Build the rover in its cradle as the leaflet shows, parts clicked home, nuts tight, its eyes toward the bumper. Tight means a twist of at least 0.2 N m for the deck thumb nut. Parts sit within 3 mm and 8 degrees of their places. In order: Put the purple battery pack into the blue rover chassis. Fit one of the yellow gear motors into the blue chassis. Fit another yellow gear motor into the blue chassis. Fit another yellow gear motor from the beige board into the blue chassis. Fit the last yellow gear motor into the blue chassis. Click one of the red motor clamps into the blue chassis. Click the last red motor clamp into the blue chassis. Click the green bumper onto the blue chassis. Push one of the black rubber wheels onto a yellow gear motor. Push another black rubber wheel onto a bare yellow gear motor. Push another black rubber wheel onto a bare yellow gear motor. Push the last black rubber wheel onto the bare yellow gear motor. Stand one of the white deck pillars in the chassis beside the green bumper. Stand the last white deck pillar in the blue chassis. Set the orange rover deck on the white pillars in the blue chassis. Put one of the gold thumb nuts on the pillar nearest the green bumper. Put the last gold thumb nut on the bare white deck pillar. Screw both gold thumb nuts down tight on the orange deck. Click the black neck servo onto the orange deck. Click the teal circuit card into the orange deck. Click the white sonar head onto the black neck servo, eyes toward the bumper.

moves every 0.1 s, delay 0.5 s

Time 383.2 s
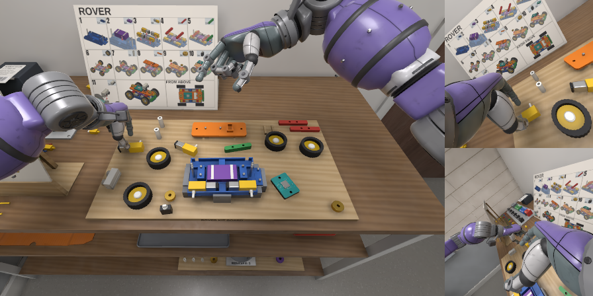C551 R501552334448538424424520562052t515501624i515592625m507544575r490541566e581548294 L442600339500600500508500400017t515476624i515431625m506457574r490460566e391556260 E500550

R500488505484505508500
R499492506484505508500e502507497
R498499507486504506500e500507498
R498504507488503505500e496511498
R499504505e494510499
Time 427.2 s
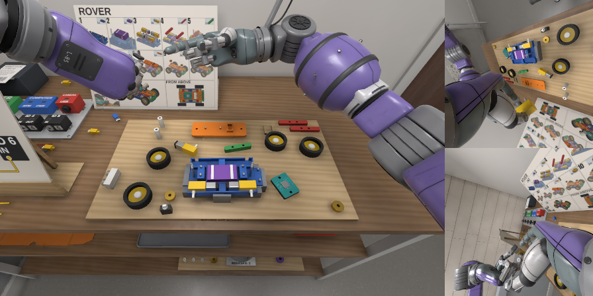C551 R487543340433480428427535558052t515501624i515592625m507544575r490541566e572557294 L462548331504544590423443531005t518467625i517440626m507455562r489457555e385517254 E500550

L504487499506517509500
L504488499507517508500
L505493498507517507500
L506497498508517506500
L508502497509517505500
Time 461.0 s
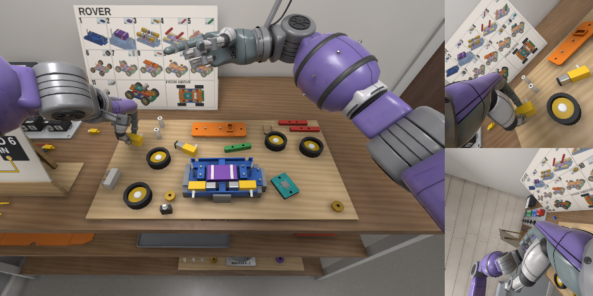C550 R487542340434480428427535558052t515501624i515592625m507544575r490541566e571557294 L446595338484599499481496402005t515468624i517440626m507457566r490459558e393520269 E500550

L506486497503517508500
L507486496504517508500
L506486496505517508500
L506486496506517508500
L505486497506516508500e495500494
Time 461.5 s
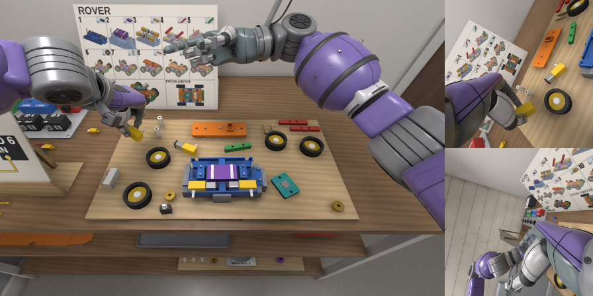C551 R487542340433480428427535558052t515501624i515592625m507544575r490541566e571557294 L449588337470595507452491413005t515468624i516441626m507455564r490458556e394516269 E500550

L505486497506517508500
L505486496505517508500
L505486496505517508500
L505486496505516508500
L504486497506516508500e495502493
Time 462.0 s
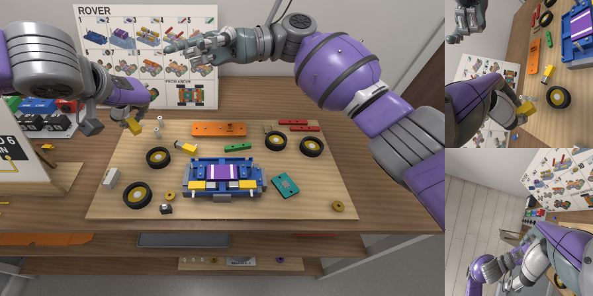C551 R487542340433480428427535558052t515501624i515592625m507544575r490541566e571557294 L452580335461588526429489430006t517468624i516441626m507455562r490457555e393514267 E500550

L504486497506517508500e495504493
L504486496505517508500e496500493
L505486496505517508500e497496493
L505487497506517508500
L504487497506516508500e495502493
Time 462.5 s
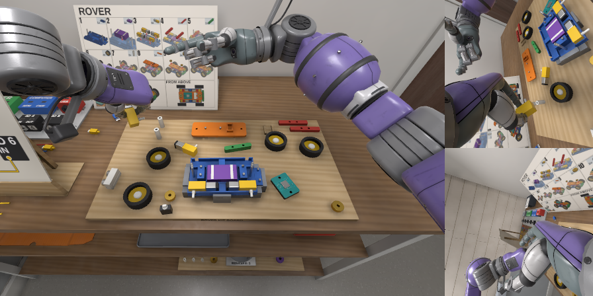C550 R487542340433480428427535558052t515501624i515592625m507544575r490541566e571557294 L454573334460580544414484451006t517468624i516441626m507455562r490457555e391513264 E500550

L503487497505515507500e496504494
L502492498503510505500
hold
hold
L500500500
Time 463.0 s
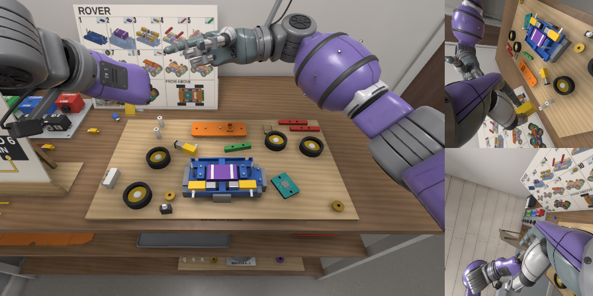C551 R487542340433480428427535558052t515501624i515592625m507544575r490541566e571557294 L457565333466567566406474479006t517468624i516441626m507455562r490457555e388513260 E500550

L500499500500501500500
L501495499502507503500
L503489498504513506500
L504486496505516508500t502473489i505527487
L504486496506517508500e496504494
L503487497506517508500
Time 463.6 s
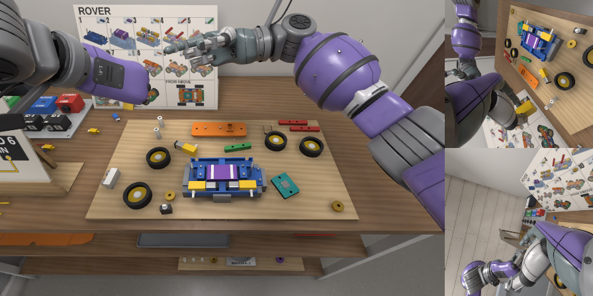C551 R487542340433480428427535558052t515501624i515592625m507544575r490541566e571557294 L458562333470564571406470487006t517468624i516441626m507455562r490457555e388514259 E500550

L502487498506517508500
L503486498506517508500
L503486498505517508500
L503486498505516508500
L503485498506517508500e500502499
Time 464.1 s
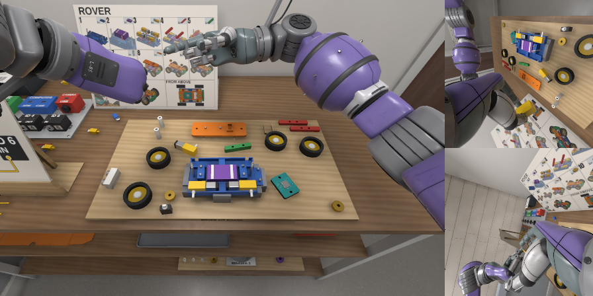C550 R487542340433480428427535558052t515501624i515592625m507544575r490541566e571557294 L460556332482555582409459507006t516468624i516441626m507455562r490457555e386515256 E500550

L503486498506517509500e498504499
L503486498506517509500e500501500
L503486499506517508500e501497500
L503486499506517508500
L503486499505516508500
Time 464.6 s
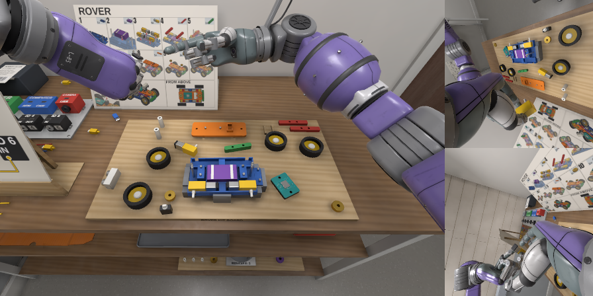C551 R487542340433480428427535558052t515501624i515592625m507544575r490541566e571557294 L462549331501545589421445528006t516468624i516441626m507455562r490457555e385514254 E500550

L503486498505517508500
L504487499506517508500
L504490499507517507500
L505494498508516507500
L506498497509516506500
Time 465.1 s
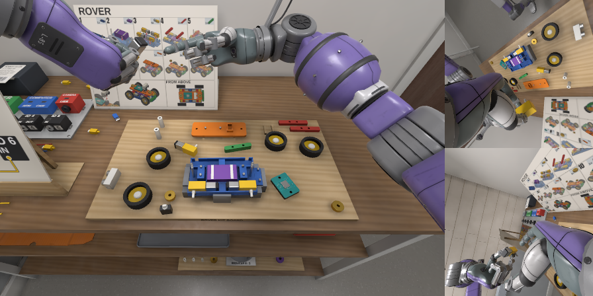C550 R487542340433480428427535558052t515501624i515592625m507544575r490541566e571557294 L464542331520537591440432541006t516468624i516441626m507455562r490457555e385514253 E500550

L508503497509516505500
L509507497510516504500
L510509497510516503500e499504499
L511509499509515503500
L513507505507510502500
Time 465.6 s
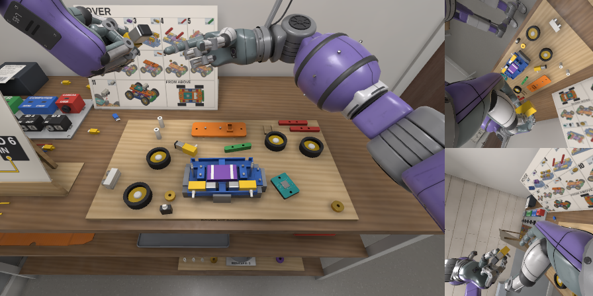C551 R487543340433480428427535558052t515501624i515592625m507544575r490541566e571557294 L467536329544531584466419547006t516468624i516441626m507455562r490457555e386514255 E500550

L514507511504505501500
L510504509
hold
R500500500 L500500500
hold
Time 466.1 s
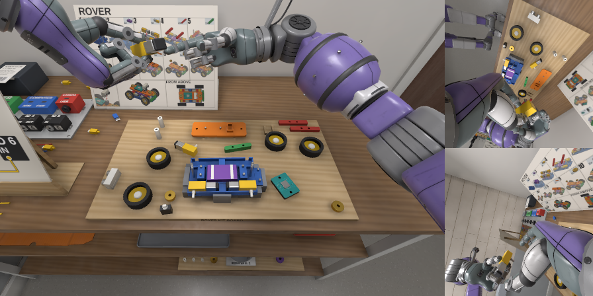C550 R487542340433480428427535558052t515501624i515592625m507544575r490541566e571557294 L474539328565521573484410540006t516468624i516441626m507455562r490457555e386516256 E500550

R501499500
R505496501505499498500
R510492501510497495500
R512491501514496493500
R513494501516496492500 L500499501499500500500
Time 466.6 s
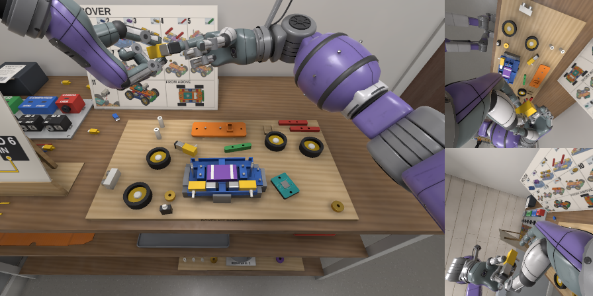C550 R487543340433480428427535558052t515501624i515592625m507544575r490541566e571557294 L477540331567519572486409538006t516468624i516441626m507455562r490457555e387516259 E500550

R511499501516496492500 L502495506496496499500
R510505501517496492500 L505492511492491498500t501473489
R509510501517495491500 L506494513489488497500
R508513500517495491500e503488502 L505499512487486497500
R507514500516495492500e505489500 L503506510487486496500
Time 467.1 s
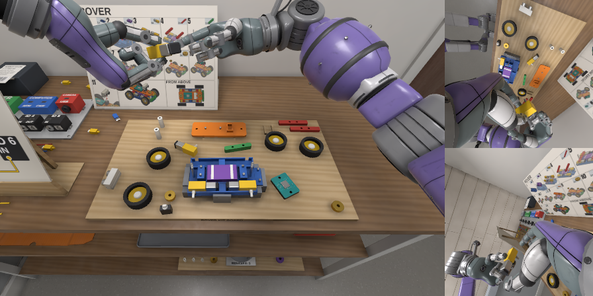C550 R491540340436496424427532560052t515501624i515592625m507544575r490541566e572550296 L477540331566519572486409538006t516468624i516441626m507455562r490457555e387516259 E500550

R507515500516496492500 L502513508487486496500
R507515500517496492500 L501518507487486496500e507496508
R506515499517496492500 L500519507487486497500
R507515499517496491500 L500520506487486497500
R507515499516496491500 L500521506487486496500
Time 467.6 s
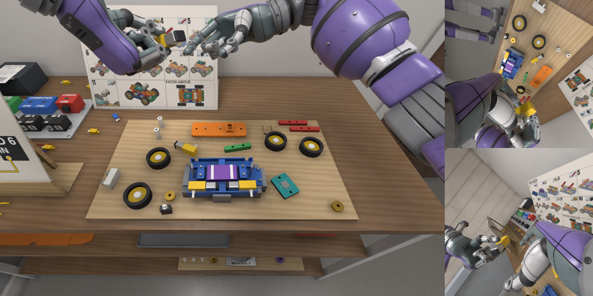C551 R497546340444529422426524563052t515501624i515592625m507544575r490541566e573544297 L479539336554530579474417549005t515468624i516441626m507455562r490457555e393511266 E500550

R506515499516495492500 L500521506487486496500
R506515499516495492500 L500521506487486496500
R507515499517496492500 L500520507487486497500e509500510
R507516498517496492500 L500521507487486497500e509500510
R507516498516496492500 L500520507487486496500e509501510
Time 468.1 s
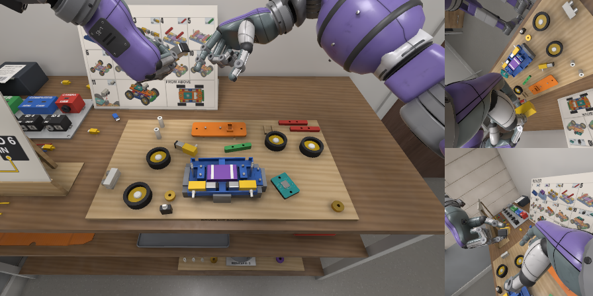C551 R501555340456559432424516563052t515501624i515592625m507544575r490541566e577542296 L478549340536546581455433558005t515468624i516441626m507455562r490457555e396511270 E500550

R506516498516495492500 L500521507487486496500
R506516498517495492500 L500521508487486496500
R507516498517496492500 L500521507487486496500
R508515498516496492500 L500520507487486496500
R509515498516496492500 L500521507487486497500
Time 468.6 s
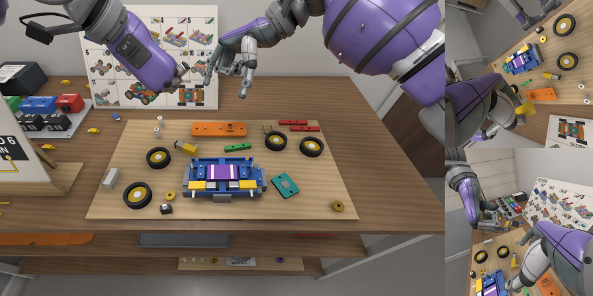C551 R505564340471582450421509561052t515501624i515592625m507544575r490541566e583542294 L477560343519563575436450558005t515468624i516441626m507455562r490457555e400512276 E500550

R509516498516496492500 L499521508487486497500t504473489
R509516498516496492500e514499492 L499520508487486496500
R508513498514496493500 L499520508487486496500
R506509498511497494500 L499521508488486496500e510508510
R504505499506498497500 L499521508488486497500e511506509
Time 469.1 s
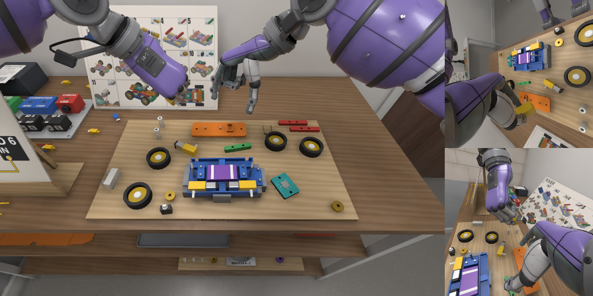C550 R509572341485595473418503557052t515501624i515592625m507544575r490541566e588543291 L477571346508577563420467551005t515468624i516441626m507455562r490457555e404515280 E500550

R502502500 L498520509487486497500
L496520509487486496500
L495520509488486496500
R499500500 L495521509487486496500
L495520510487486497500
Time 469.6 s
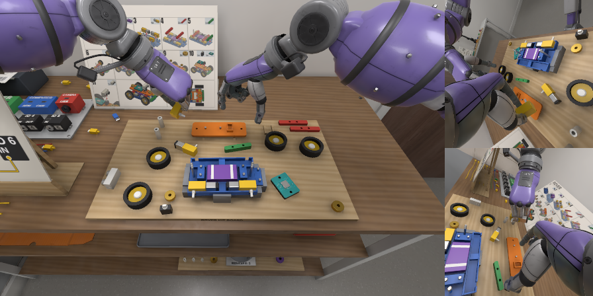C551 R514579341500600499414500551052t515501624i515592625m507544575r490541566e595543287 L476584350499591541407485532005t515468624i516441626m507455562r490457555e410520286 E500550

L495521510487486497500
L494521509488486497500
L496521507491490497500
L497520505494493498500
L499514502e506505502
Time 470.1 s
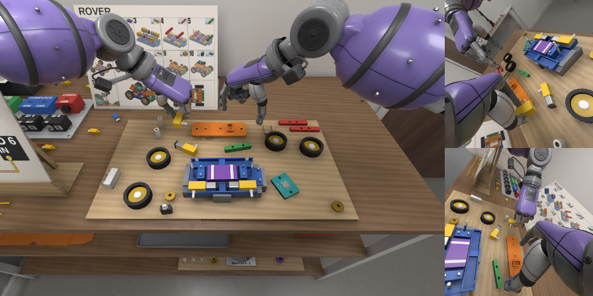C550 R514580341500600500414500550052t515501624i515592625m507544575r490541566e595543287 L474594354498598520401496512005t515468624i516441626m507455562r490457555e415527290 E500550

Le502499501
hold
hold
L500489498500496500500
L501479496500492500500
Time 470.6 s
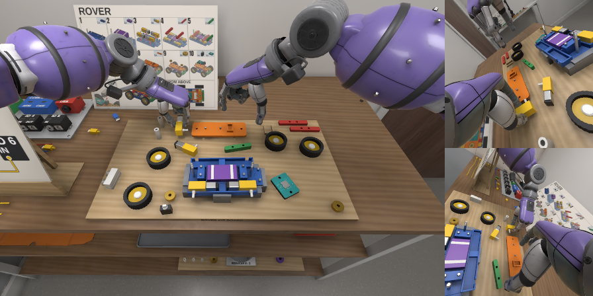C551 R514580341500600500414500551052t515501624i515592625m507544575r490541566e595543287 L472605357501600500400501491005t515468624i516441626m507455562r490457555e422536293 E500550

L503476494500487500500
L503482492500483500500
L499486491500481499500e481474487
L495490490500480499500e483474487
L490493490500480500500e482479486
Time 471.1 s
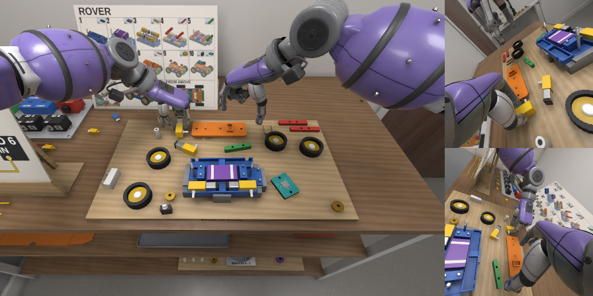C551 R514580341500600500414500551052t515501624i515592625m507544575r490541566e595543287 L472605357501600500401501489005t515468624i516441626m507455562r490457555e421535293 E500550

L486495490500480500500e483484485
L483497490500480500500e482489484
L482498490500480499500e482489482
L482498489500480499500e485489484
L482498489499480500500e486491484
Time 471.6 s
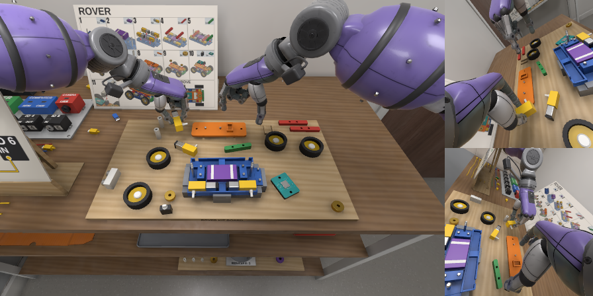C551 R514580341500600500414500551052t515501624i515592625m507544575r490541566e595543287 L472595352501600501410502457005t515468624i516441626m507455562r490457555e409520285 E500550

L483498491499480500500e486500486
L482502492499479500500e483508484
L482504493500480500500e483516485
L482508493500480500500e484521486
L482507496501479500500e488516489
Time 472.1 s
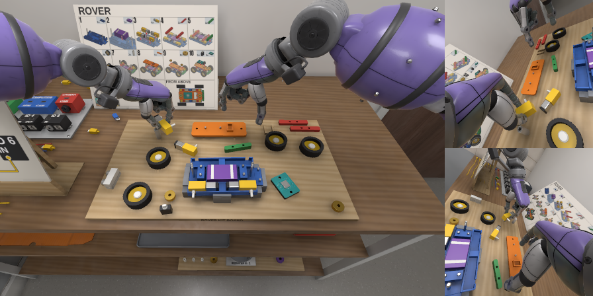C551 R514579341500600500414500551052t515501624i515592625m507544575r490541566e595543287 L463594347502600502430502428005t515468624i516441626m507455562r490457555e401514277 E500550

L483510496500479500500
L483510496500480500500
L483511496500480500500
L482510496500480500500
L484511496500481500500
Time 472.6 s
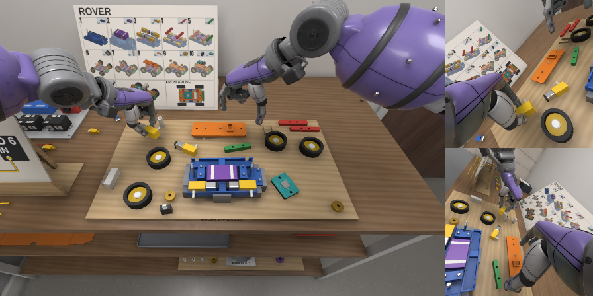C550 R514580341500600500414500551052t515501624i515592625m507544575r490541566e595544287 L454595343501600501460502408005t515468624i516441626m507455562r490457555e393522269 E500550

L488514497500485501500
L491516498500490501500
L496511499500495500500
hold
hold
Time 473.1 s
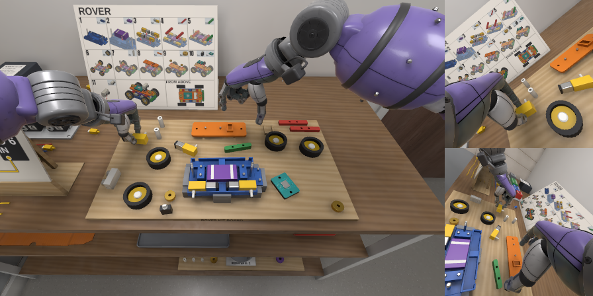C551 R514580341500600500414500551052t515501624i515592625m507544575r490541566e595543287 L444601340501600502496502400005t515468624i516441626m507455562r490457555e391527267 E500550

hold
L500501500
L500502500
L500503499499500501500
L501503499
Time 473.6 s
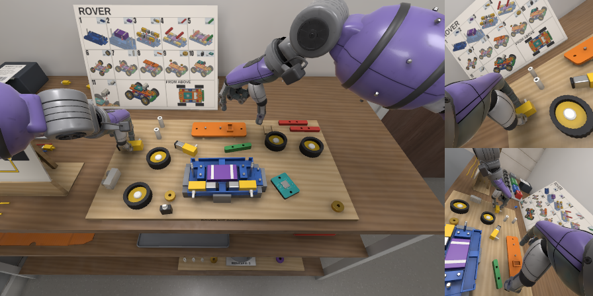C550 R514580341500600500414500551052t515501624i515592625m507544575r490541566e595543287 L441606340501600502509502400005t515468624i516441626m507455562r490457555e391529267 E500550

L501503499
hold
hold
hold
R499495501495502502500 Lt502486496i503514495
R497490501490503505500 Lt500499500i500501500
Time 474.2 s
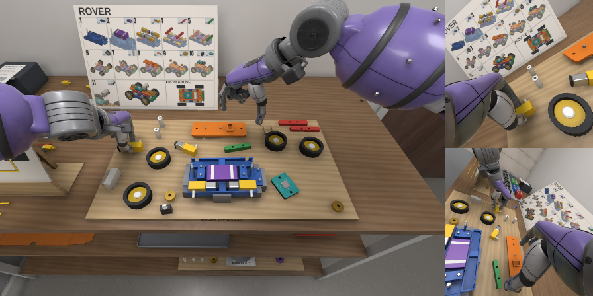C551 R514580341500600500414500551052t515501624i515592625m507544575r490541566e595543287 L442607339500600501509501400005t515468624i516441626m507455562r490457555e391529268 E500550

R496486502486504507500 Lt500501500i500499500
R496485502484504508500 Lt500501500i499499500
R496484503483504508500 Lt500502499i499498499
R496484502483504508500 L500499500t500502500i499498500
R496484502484504508500 L500498500t500506500i500492500m500501504r500501504
R497485502484505508500 L500496500t500504500i500494500r500501505
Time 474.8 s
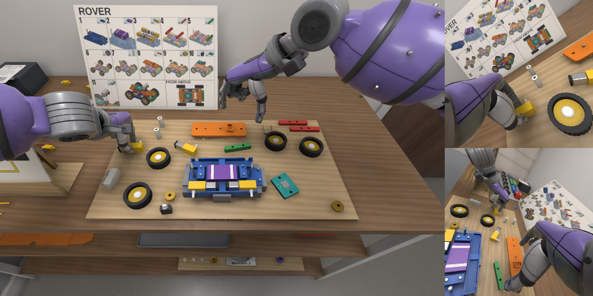C550 R513578341496600493415501552052t515501624i515592625m507544575r490541566e594543288 L442607339500600501509501400007t515469624i516440626m507455562r490457555e391530268 E500550

R498485502484505508500 L500494500m500501508r500501505
R497485502483504509500 L500491500m500500504r500501506e500492500
R497485502483504509500e491498505 L500490500499501500500t500499500r500501505e500492499
R497486501483504508500 L501489500t500500501m499500502r500501504
R498485501484505508500 L500490500r500501502
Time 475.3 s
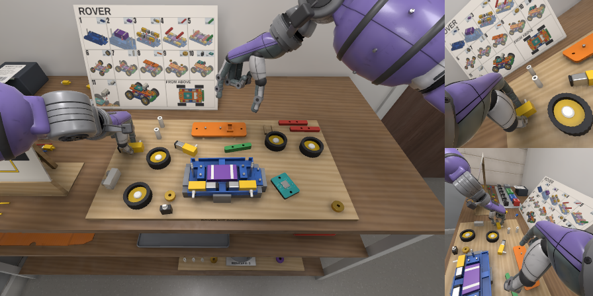C551 R511569341481592465418505558052t515501624i515592625m507544575r490541566e588542292 L442607339500600501509501400012t515473624i515436626m507455563r490457556e391529268 E500550

R497487501483505508500 L500493500t500501500
R498486502484504508500 L500495500m500500502r500500501
R497486501484504508500 Lm500500502
R497487500484504508500 Lm500500502
R497486500483504508500 Lm500500502
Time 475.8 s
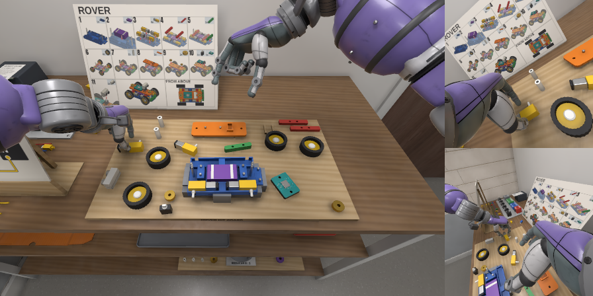C551 R509560340465574442422511562052t515501624i515592625m507544575r490541566e583541294 L442602339500600500508500400016t515475624i515431626m507456569r490459565e391526267 E500550

R497486501483505508500 Lm500500502
R497486501484505508500
R497487500484504508500
R497486500483504508500
R497487500483504508500
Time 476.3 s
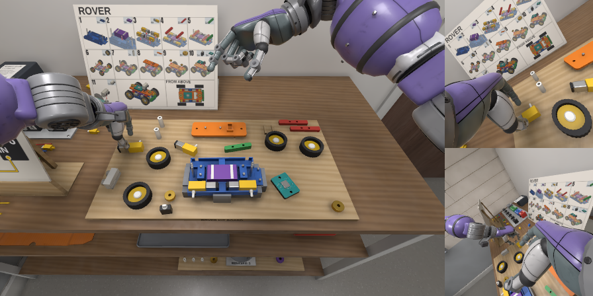C551 R507552340451548427425519563052t515501624i515592625m507544575r490541566e579543295 L442600339500600500508500400017t515476624i515431626m506457572r490460566e391526267 E500550

R496489499483505509500e505509496
R495492499484505509500
R493496499484504508500
R492501499486503507500
R492505498489503505500
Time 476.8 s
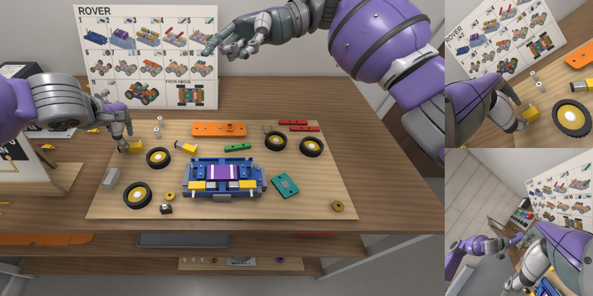C551 R504542340439513422427528562052t515501624i515592625m507544575r490541566e578547295 L442600339500600500508500400017t515476624i515431626m506457574r490460566e391526267 E500550

R495505499494502503500
hold
hold
hold
L500507500500499500500
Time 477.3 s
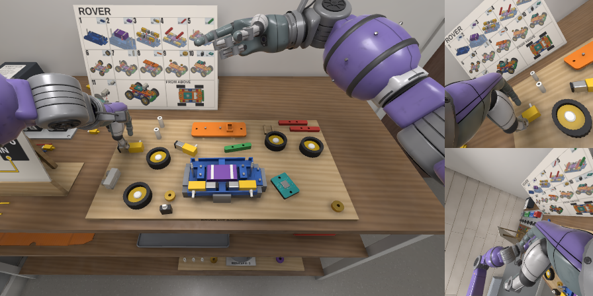C551 R501539340434484427427535558052t515501624i515592625m507544575r490541566e580554293 L442600339500600500508500400017t515476624i515431626m506457574r490460566e391526267 E500550

L500515499t500498500i500503500
L500518499499499500500t500496500i500505500
L500515500t500496500i500506500
L500509500t500496500i500506500
L500503500t500496500i500506500
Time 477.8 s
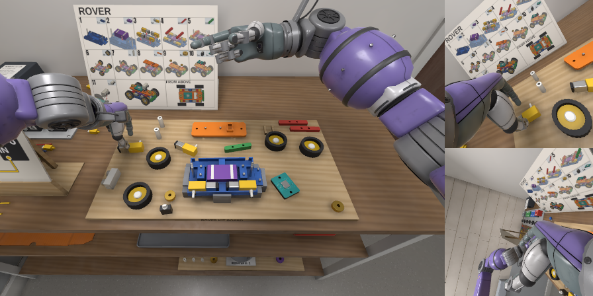C550 R500540340433480428427535558052t515501624i515592625m507544575r490541566e579555292 L442601339500600500508500400017t515476624i515431626m506457574r490460566e391526267 E500550

Lt500496500i500506500
Lt500496500i500502500
Lt501491497i502511496m500500499r500500499
Lt502481493i504521491m500500497r500500497
R498500500 L500499500t503473489i506528487
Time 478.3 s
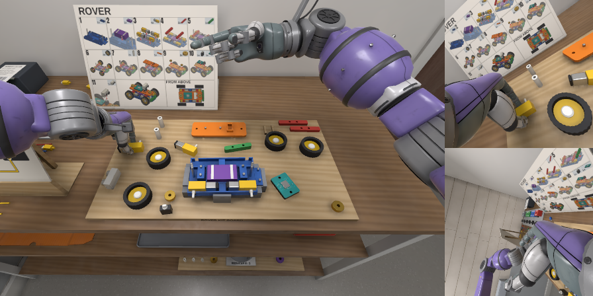C551 R500540340433480428427535558052t515501624i515592625m507544575r490541566e579555292 L442607339500600499509500400009t515471624i515438626m506457574r490460566e392529268 E500550

R486502502 L501490500500503501500i505526488m500500497r500500497
R473504504 L503481499500507503500i505526488m500500497r500500497
R468505501 L506479499500512505500m500500497e500486499
R474506497 L508483498499516507500m500500497r500500497
R486505497 L509485497499518508500
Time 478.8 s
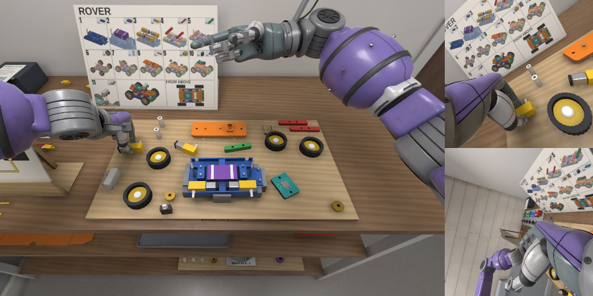C551 R500540340433480428427535558052t515501624i515592625m507544575r490541566e579555292 L442607339500600499509500400006t515470624i516441625m506456573r490460564e392529268 E500550

L509486497499518509500m500500497r500499497
L508485497499518509500
L508486497498518508500
L509486497499518508500m500500497r500499498
L509485497500518508500e504488502
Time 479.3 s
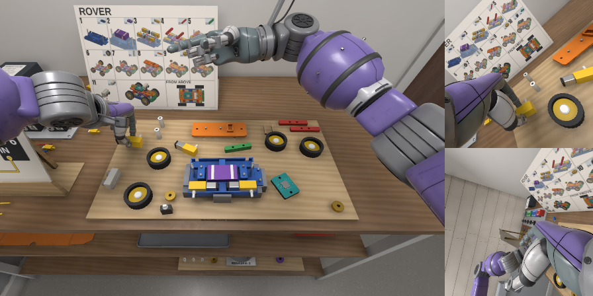C551 R488543340434480428427535558052t515501624i515592625m507544575r490541566e572556294 L444598338490599500487499401005t515469624i516441625m506456568r490460560e392524268 E500550

L508485497501517508500e503486500
L507485497503517508500m500499498r500499499e501489498
L506485496504518509500e497500496
L506484496505518509500
L505487496505517508500
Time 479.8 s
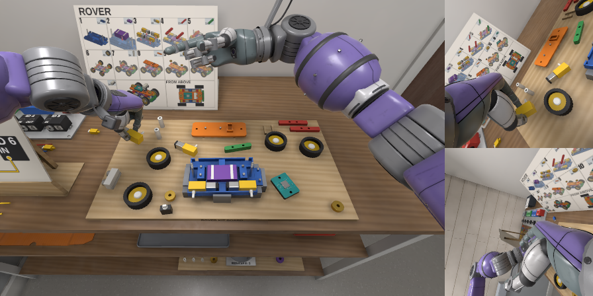C551 R487543340433480428427535558052t515501624i515592625m507544575r490541566e572556294 L448591337475597505456493410005t515469624i516441625m506456564r490458556e393518269 E500550

L506485497506517508500
L506486496506517508500
L505485496506517508500
L505486496506517508500
L505486497506517508500e496502494
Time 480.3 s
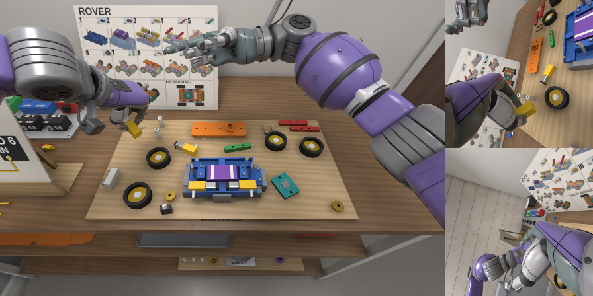C551 R487542340433480428427535558052t515501624i515592625m507544575r490541566e572556294 L451582336464591522431490428006t515469624i516441625m506455562r490457556e392516267 E500550

L505486497506517508500
L504486497506516508500
L505485496506517508500
L505486496506517508500
L504486496506517508500e495505493
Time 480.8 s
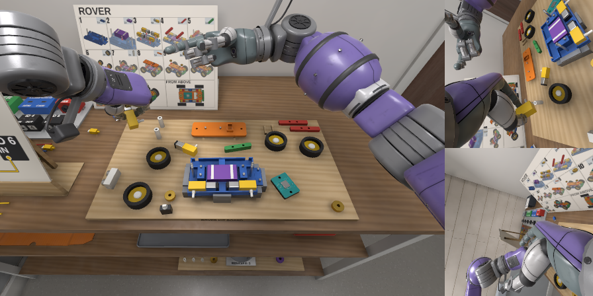C550 R487542340433480428427535558052t515501624i515592625m507544575r490541566e572556294 L454574334462581543414486451006t515469624i516441625m506455562r490457556e390514263 E500550

L503487497506516508500e496504494
L502492498503510505500
hold
hold
L500500501500500500500
